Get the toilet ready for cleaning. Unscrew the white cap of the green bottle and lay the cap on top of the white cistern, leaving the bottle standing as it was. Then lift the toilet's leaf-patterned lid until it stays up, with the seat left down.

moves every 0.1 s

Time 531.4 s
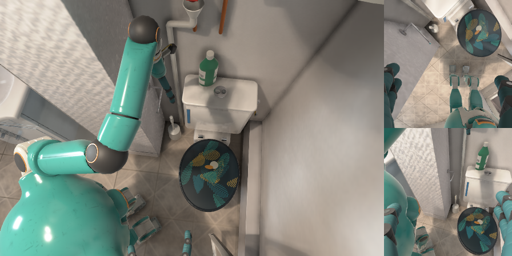C571 R481662231481548586598501521126t500425646i512574647m488574647e513695141 L474667349500600500562500421126t500575645i512426647m488426647e452634282

Lt500499500i500501500m500501500
R501501499499501503500 L502501501501498501500t500497501i500502501m500502501
R501503498499502507500 L505502503503495502500t500492503i500506502m500506502
R503506496497504513500 L510505506508489504500t500497501i500503501m500503501
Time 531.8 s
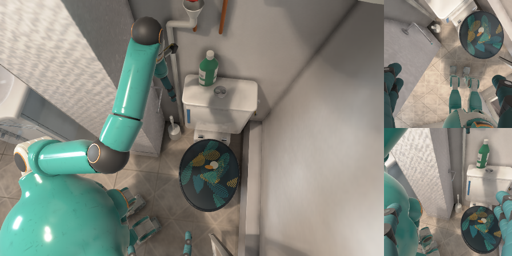C571 R482663230479547586598508519126t500425646i512574647m488574647e513696141 L476668350498600503566504425124t500570647i512429648m488429648e453635283

R505510493496507520500 L515507509512483507500t500493502i500506502m500506502
R507514490494509529500 L520510512518477509500t500490502i500508502m500508502
R508518489492511537500 L525512515524473509500t500502499i500499499m500499499
R509521488490514542500e471528485 L528514517529470508500t500508497i500495498m500495498
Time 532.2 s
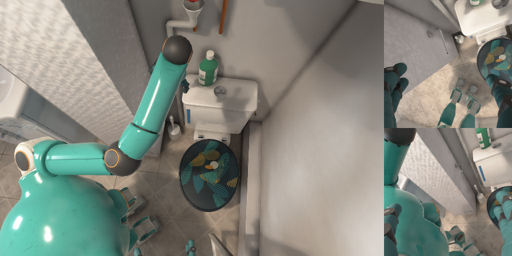C571 R485669226470545584585553502126t500425646i512574647m488574647e507706138 L484672356479594528585531458116t500566648i512433649m488433649e458646283

R509523487490515544500e463526482 L529516518533470506500t500509497
R509524488489515544500 L528518518537472504500
R508524490489515544500 L526518518540476501500
R508525492489515545500 L524519518543480497500
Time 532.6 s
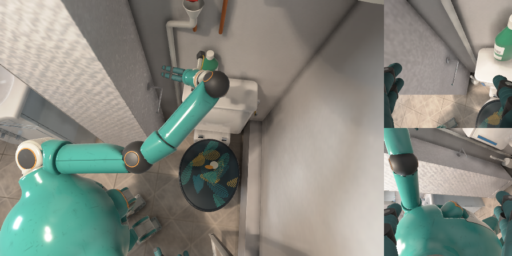C571 R489679222462536585531592476126t500425646i512574647m488574647e491716130 L495679365458567561589543515126t500573646i512429647m488429647e463663287

R507525493489514544500 L521520517544484495500
R507525495489514544500e458499482 L519522517544489492500
R507525498489515544500 L517523518545493490500
R506524501489514544500 L513523517545498487500
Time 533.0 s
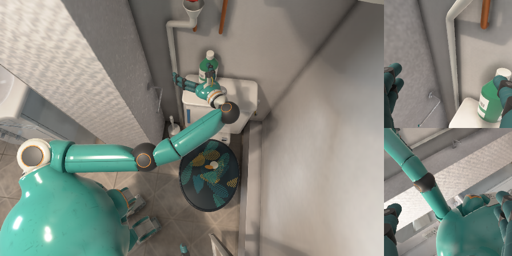C571 R492690220461524589463584461126t500425646i512574647m488574647e473717123 L503687373452523585588510547126t500573646i512429647m488429647e465682291

R506524504489514544500 L510525517545503485500
R507525507489514545500 L508525516544509484500
R508526510489513545500 L506525516542514484500
R508526513490513545500e492477490 L504524513539519485500
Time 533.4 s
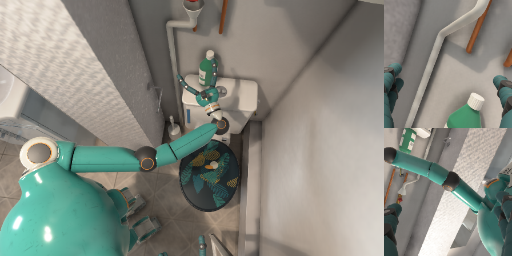C571 R496701223466514593413534463126t500425646i512574647m488574647e463711118 L506697380465476591590464525126t500573646i512429647m488429647e461705294

R508527515491513546500e497478492 L503524512537524485500
R507527517492513545500e503482495 L503521509532531487500
R507527519493513545500e508486497 L502519508527536490500e467554501
R507528521494513546500 L503519506520539496500
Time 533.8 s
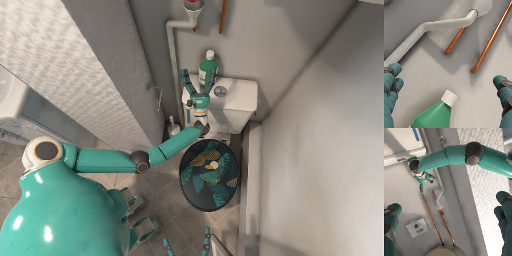C571 R499713231478506597408466481126t500425646i512574647m488574647e464703116 L508705383499441581579450465126t500573646i512429647m488429647e449729296

R508527522494512546500 L503513506513540503500
R509526524495512546500 L503513505506538512500
R509524526496512544500 L503508504500533520500
R510523526497512543500 L502507502497525527500
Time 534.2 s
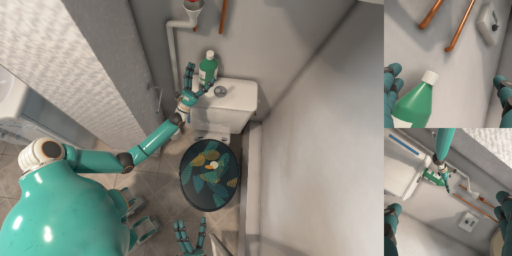C571 R503725242494504600448414500126t500425646i512574647m488574647e473704118 L511709385550442565558467426126t500573646i512429647m488429647e428749299

R511523526497512543500 L501506500496517533500
R512523528497513543500 L500506499497509538500
R513523531498514544500 L500506497499501542500
R515524532498515545500 L501509497501494543500e504497508
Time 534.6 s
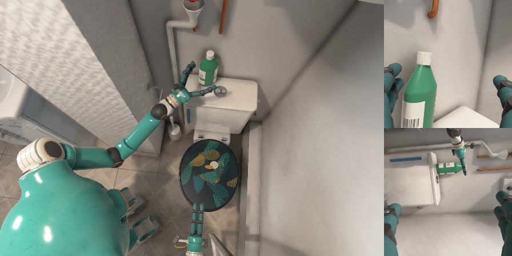C571 R509736254511509599512401508126t500425646i512574647m488574647e482713124 L512713384577483561562498421126t500573646i512429647m488429647e414756306

R516524532497515546500 L502510499502486541500e525489493
R516523532497516544500 L503511502502479534500e539482477
R514521530498516541500 L505511503500476523500e543478466
R512519527498515538500 L506512502499475513500e535479473
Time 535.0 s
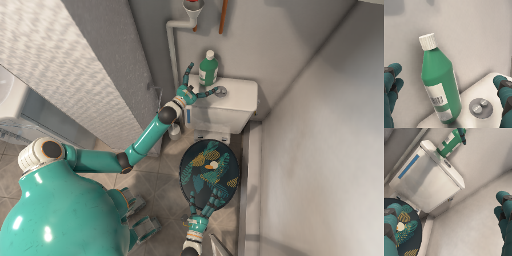C571 R515746267525524594570428500126t500425646i512574647m488574647e487730137 L513719385557512581576528442126t500573646i512429647m488429647e427750299

R512517527498516537500 L507511501499474501500e525483487
R512517528498518537500 L507510501500474491500e519484496
R512517529499520538500 L507509501501478485500e514487506
R512516530499523540500e485543565 L505506500502483481500e509491514
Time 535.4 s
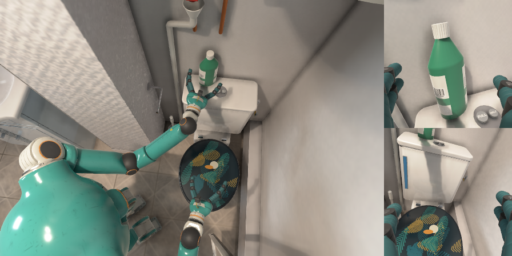C571 R520754279532542585594476477126t500425646i512574647m488574647e484749157 L515723386528507596594517472126t500573646i512429647m488429647e436743297

R511516530499525539500e484537572 L502506501503488482500
R509515529499527537500e483528574 L501504501502493486500
R508513525499526533500 L501502501501497491500
R507510520499522526500
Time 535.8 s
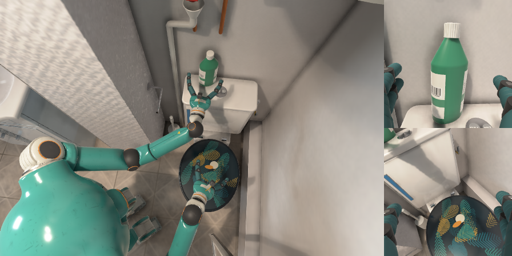C571 R524760290536561571579521442126t500425646i512574647m488574647e477761187 L516724386519500598598500481126t500573646i512429647m488429647e437741301

R505508515499516518500
R503505510499512512500 L500500500500500500500
R501503505500507506500
R500501502500503502500
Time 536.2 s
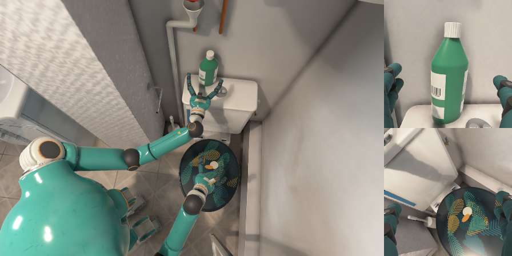C571 R525762294537567565565532431126t500425646i512574647m488574647e473762200 L516724386519500598598500481126t500573646i512429647m488429647e437741301

hold
hold
hold
R500504499e493505505 L500505500e499505503
R500513498499500501500e478514515 L500515500500500501500e498515506
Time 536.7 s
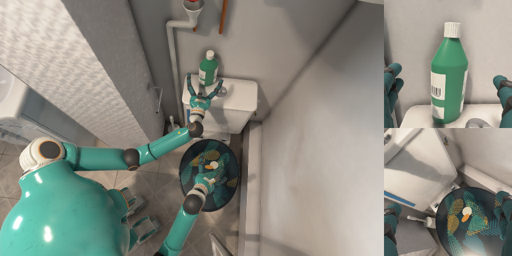C571 R525763293537567565565531430126t500425646i512574647m488574647e472763201 L516725386519500598598500481126t500573646i512429647m488429647e437742301

R500522498e469523523 L499525500499500501500e498524506
R500525499e467524525 L499526500e499528506
R501526500e469522525 L500524499e499527506
R501521500e475519523 L501518500e501524504
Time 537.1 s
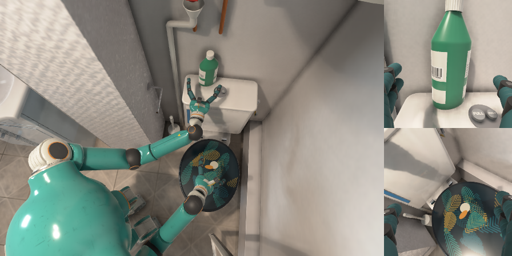C571 R524774293536568564565532431126t500425646i512574647m488574647e458773211 L515736386519501598598501481126t500573646i512429647m488429647e436753304

R501517500e479517523 L501515500e502523503
R501510500500501499500e483515525 L500509500501500499500e503521503
Re485506522 L500501500e502512502
R501499500
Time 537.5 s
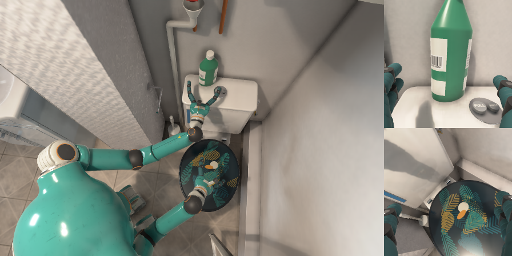C571 R525778293536567565565532431126t500425646i512574647m488574647e451778221 L515740386519500598598500481126t500573646i512429647m488429647e437761305

hold
hold
hold
L501500503500499500500t500495500i500504500m500504500
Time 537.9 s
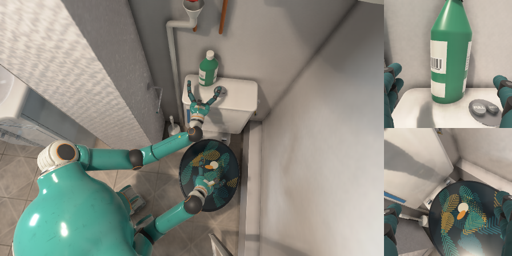C571 R525778293537567565565531431126t500425646i512574647m488574647e450778221 L516740386519500598598500481126t500573646i512429647m488429647e437761305

L503499507500498500500
L505497513500497500500t500495500i500504500m500504500
L507496517500497500500t500497500i500503500m500503500
L506496519500497500500t500497500i500503500m500504500
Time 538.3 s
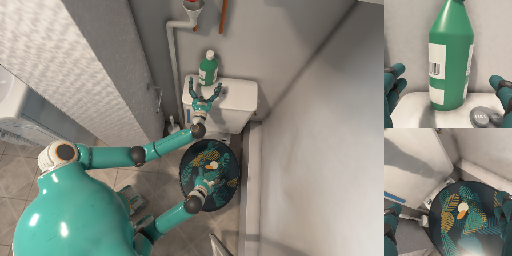C571 R525778293537567564565531430126t500425646i512574647m488574647e450778221 L517739390516500599599500484117t500567646i512433647m488433647e440757309

L505497521i500503499m500503499
L504499520t500497499i500503499m500503499
L503500520500500500500t500497500i500504500m500504500
L503501518t500497500i500505500m500505500
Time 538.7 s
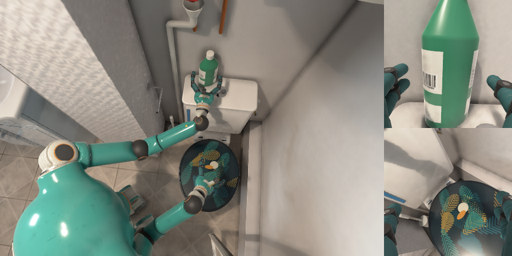C571 R525778293537567564565531430126t500425646i512574647m488574647e450778221 L519738400513500599599500487108t500563645i512438647m488438647e443752315

L502500517t500497500i500505500m500505500
L502500512t500497500i500505500m500505500
L501499507t500497500i500505500m500505500
L501500503t500497500i500505500m500505500
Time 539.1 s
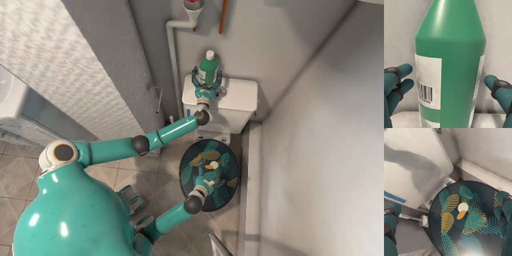C571 R525778293537567564565531430126t500425646i512574647m488574647e450778221 L520738405513500599599500487099t500560646i512443647m488444647e444749318

L500501501t500497500i500505500m500505500
Lt500496500i500505500m500505500
Lt500496500i500505500m500505500
Lt500496500i500505500m500505500
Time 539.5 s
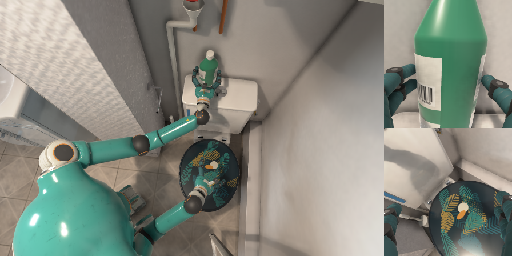C571 R525778293537567564565531430126t500425646i512574647m488574647e450778221 L520738405513500599599500487088t500555646i512450647m488450647e444749319

Lt500496500i500505500m500505500
Lt500496500i500505500m500505500
Lt500496500i500505500m500505500
Lt500501500i500505500m500505500
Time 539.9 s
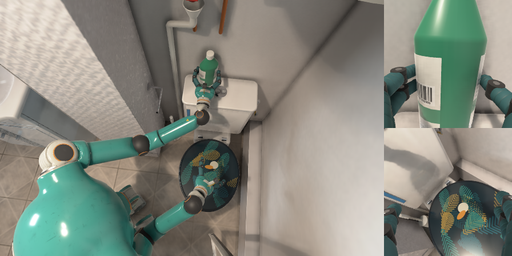C571 R525778293537567564565531431126t500425646i512574647m488574647e450778221 L520738405513500599599500487080t500553645i512456647m488456647e444749319

Li500501500m500501500
Lt500484500i500510500m500510500
L501498500t500469497i500520498m500520498
L500496499t500459492i500529495m500529495
L499491496
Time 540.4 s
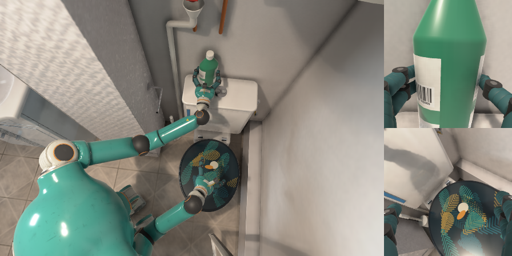C571 R525778293537567564565531430126t500425646i512574647m488574647e450778221 L520738405513500599599500487072t500548645i512459647m488459647e444749318

L499486493t500459491i500531494m500531494
L500486492t500463490i500531492m500532492
L500488494
L499492496
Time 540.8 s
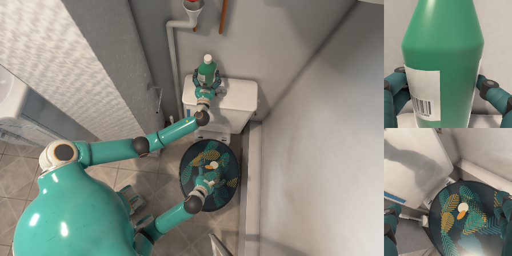C571 R525778293537567564565531430126t500425646i512574647m488574647e450778221 L520734403513500599599500487066t500544645i512461646m488460646e444750317

L499494498
hold
hold
hold
L500498500
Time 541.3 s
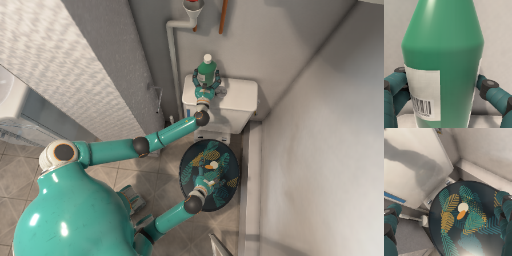C571 R525778293537567564565531430126t500425646i512574647m488574647e450778221 L520733402513500599599500487066t500544645i512461646m488460646e444750316

L500498499499501500500
L499499498499504501500
L497500495499508501500
L494502493498512501500
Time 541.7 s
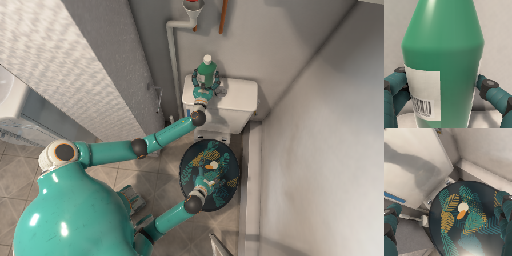C571 R525778293537567564565532430126t500425646i512574647m488574647e450778221 L519734401521502598598501479066t500544645i512461646m488460646e442753315

L493502491497516501500
L492502491498517501500
L492500491498517500500
L493500492498516500500
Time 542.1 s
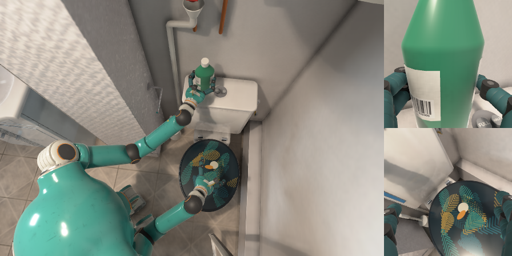C571 R525778293537567564565532431126t500425646i512574647m488574647e450778221 L516735397545506589589500455066t500544645i512461646m488460646e432763312

L494501493499513500500
L496503494499509501500
L498504497499505500500
L499503499500502500500
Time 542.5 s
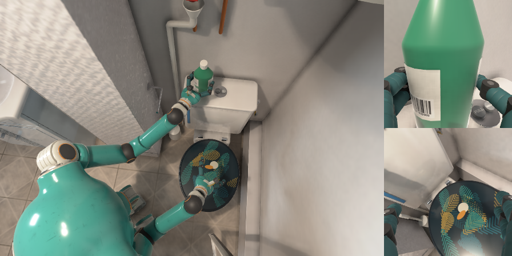C571 R525778293537567564565531430126t500425646i512574647m488574647e450778221 L515737395555507583583500445066t500544645i512461646m488460646e425767314

hold
hold
hold
L500498500500500500500
hold
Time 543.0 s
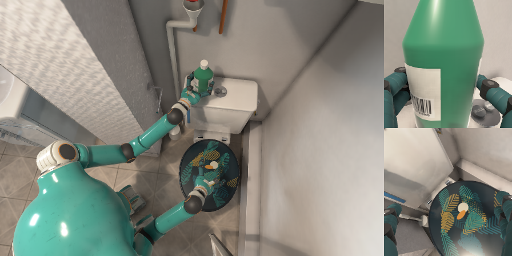C571 R525778293537567564565532430126t500425646i512574647m488574647e450778221 L515737395555507583583501445066t500544645i512461646m488461646e425767314

hold
hold
L500498500500500500500
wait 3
L499500499t500473495i500522496m500522496
Lt500492500i500506500m500507500
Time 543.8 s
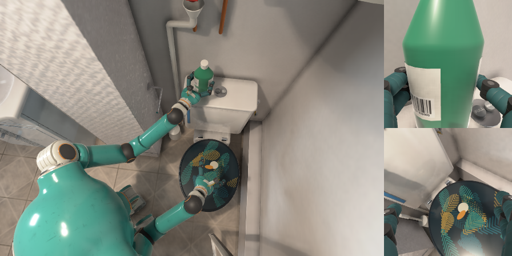C571 R525778293537567564565532430126t500425646i512574647m488574647e450778221 L516737395555507583583501445067t500544645i512461646m488461646e425767314

Lt500501500i500499500m500499500
L500500500t500502500i500498500m500498500
Lt500502500i500497500m500497500
Lt500503500i500495500m500495500
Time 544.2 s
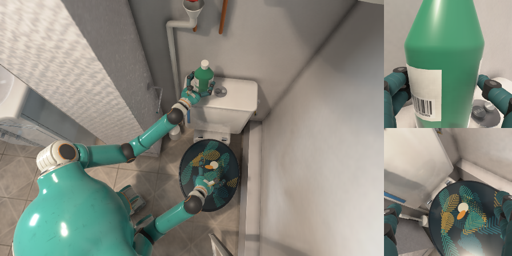C571 R525778293537567564565532431126t500425646i512574647m488574647e450778221 L516737395555507583583501445072t500548645i512458646m488458646e425767314

Lt500511500i500487500m500487500
L500501500t500510500m500489500
Lt500504500i500492500
hold
hold
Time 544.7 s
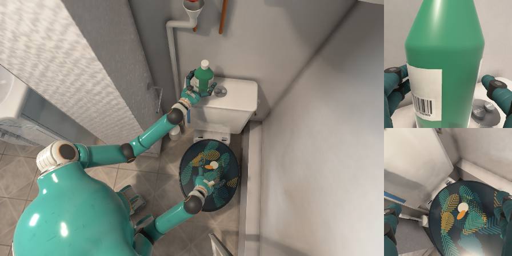C571 R525778293537567564565532430126t500425646i512574647m488574647e450778221 L515737395555507583583501445093t500556645i512446647m488446647e425767314

hold
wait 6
L500500501500499500500
L500502503500496499500
L501503505501492499500
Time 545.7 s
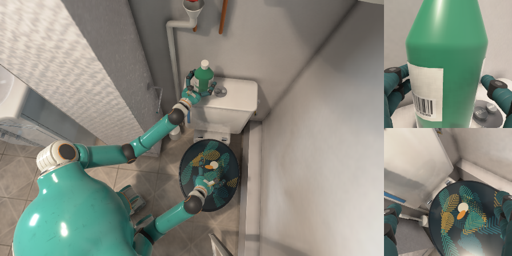C571 R525778293537567564565531430126t500425646i512574647m488574647e450778221 L515738396552507585586500448092t500555645i512446647m488446647e426766313

L502502508502487499500
L503500510503483498500
L502500509503481498500
L501500507503481499500
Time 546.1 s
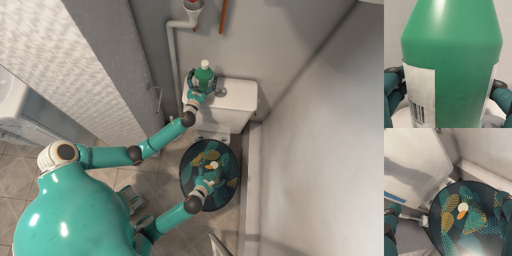C571 R525778293537567564565531430126t500425646i512574647m488574647e450778221 L516738400529502596596500471092t500555645i512446647m488446647e435761309

L500499506502485499500
L500499504502490499500
L499500502501494500500
hold
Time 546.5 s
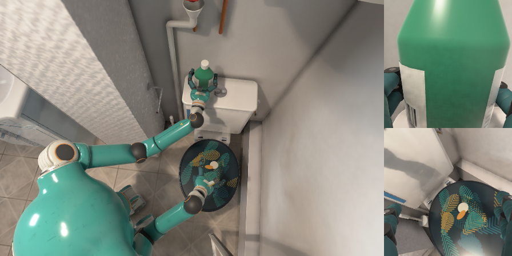C571 R525778293537567564565531430126t500425646i512574647m488574647e450778221 L516738402517500599599500483092t500555645i512446647m488446647e441755312

hold
hold
Lt500493500i500505500m500505500
hold
Lt500495500i500505500m500505500
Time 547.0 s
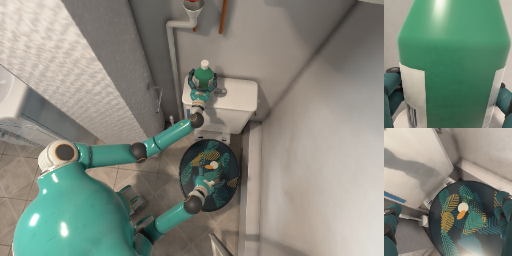C571 R525778293537567564565532430126t500425646i512574647m488574647e450778221 L515738402516500599599500484083t500550645i512450647m488450647e441755312

Lt500503500i500505500m500505500
Li500505500m500505500
Li500505500m500505500
Li500505500m500505500
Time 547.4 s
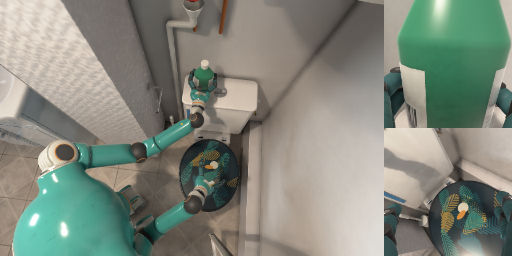C571 R525778293537567564565532430126t500425646i512574647m488574647e450778221 L515738402516500599599500484082t500554645i512455647m488455647e441755312

Li500505500m500505500
Li500505500m500505500
Li500505500m500505500
Li500505500m500505500
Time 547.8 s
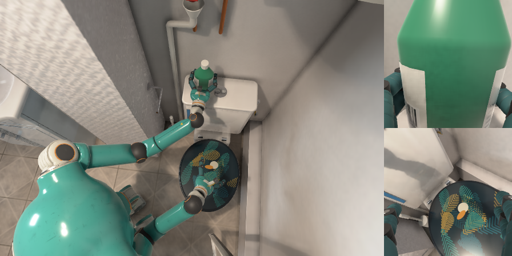C571 R525778293537567564565531430126t500425646i512574647m488574647e450778221 L515738402516500599599500484077t500554645i512460647m488460647e441755312

Li500505500m500505500
Li500505500m500505500
Li500505500m500505500
Li500505500m500505500
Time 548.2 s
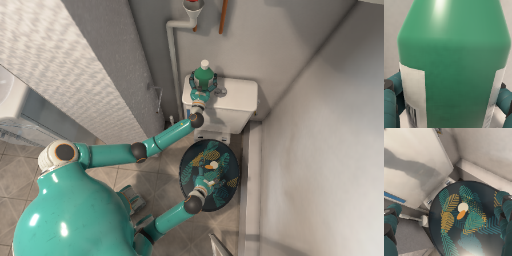C571 R525778293537567564565532430126t500425646i512574647m488574647e450778221 L515738402516500599599500484071t500555645i512466647m488467647e441755312

Li500505500m500505500
Li500505500m500505500
Li500505500m500505500
Li500505500m500505500
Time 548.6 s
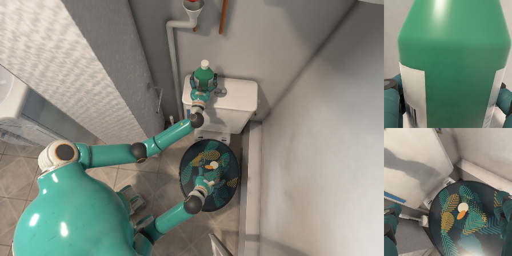C571 R525778293537567564565532430126t500425646i512574647m488574647e450778221 L515738402516500599599500484065t500555645i512472647m488473647e441755312

Li500505500m500505500
Lt500487500i500505499m500505499
Lt500472498i500514496m500514496
Lt500460493i500523491m500523491
Lt500460492i500526490m500526490
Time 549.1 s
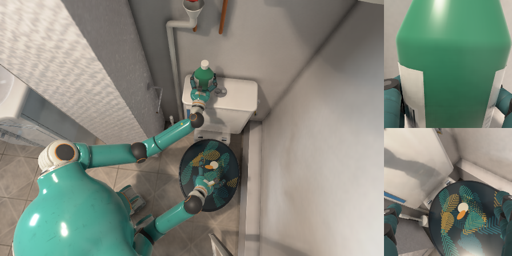C571 R525778293537567564565532430126t500425646i512574647m488574647e450778221 L516738402516500599599500484053t500547644i512476645m488476645e441755312

Lt500464493
Li500523493m500523493
Lt500467494
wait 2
L500497500
L500494499
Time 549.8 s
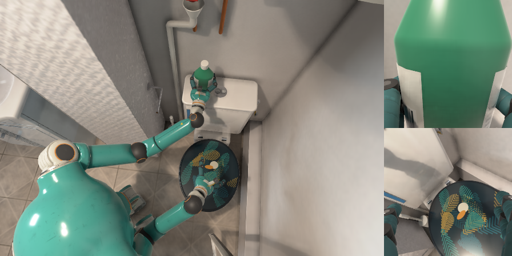C571 R525778293537567564565532430126t500425646i512574647m488574647e450778221 L515738402516500599599500484050t500544644i512477644m488477644e441755312

L499488495500501500500
L499482490500502500500
L499479481500504500500
L499481473500507500500
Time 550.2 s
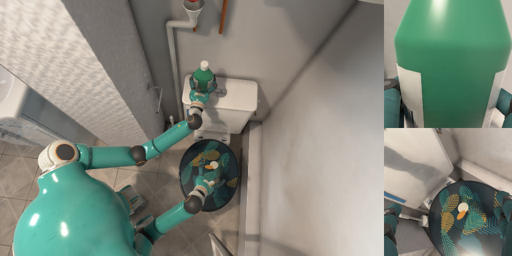C571 R525778293537567564565531430126t500425646i512574647m488574647e450778221 L515732396520500598598500480050t500544644i512477644m488477644e441757308

L499486466499512500500
L499492461499516500500
L499496457500517500500e477521476
L499496457500518499500e472521488
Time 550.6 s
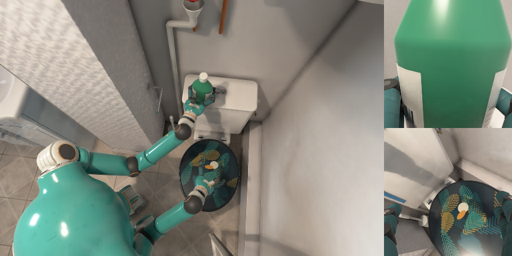C571 R525778293537567564565532431126t500425646i512574647m488574647e450778221 L515730379542500591591500458050t500544644i512477644m488477644e433764297

L499498457500519500500e469521497
L499500457500519500500e470518499
L499508459499519500500
L500516463499519500500
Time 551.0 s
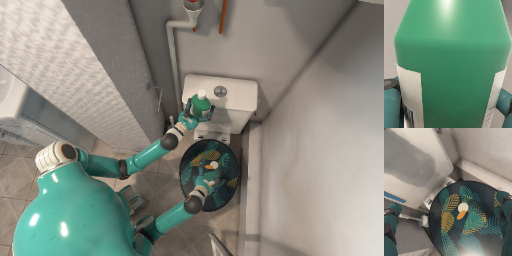C571 R525778293537567564565532431126t500425646i512574647m488574647e450778221 L515732361566500575575500434050t500544644i512477644m488477644e420772295

L500530469499519501500
L500541472499518500500
L499550475499518500500
L499554477500518500500
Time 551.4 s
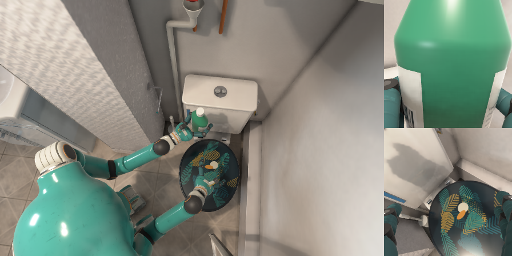C571 R525778293537567564565532431126t500425646i512574647m488574647e450778221 L516747350581499558558500419050t500544643i512477644m488477644e403779296

L499556478500518501500
L500556478499518501500
L499557479499517501500
L499556482499515501500
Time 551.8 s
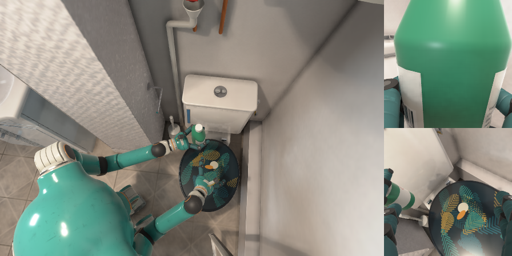C571 R525778293537567564565531430126t500425646i512574647m488574647e450778221 L516774339594499533533500406050t500544643i512477644m488477644e389781300

L499556486499512501500
R500500501 L500555490499509501500
R499501505499500501500e504500501 L500556494500506501500
R499502510498501502500e510500503 L500553498
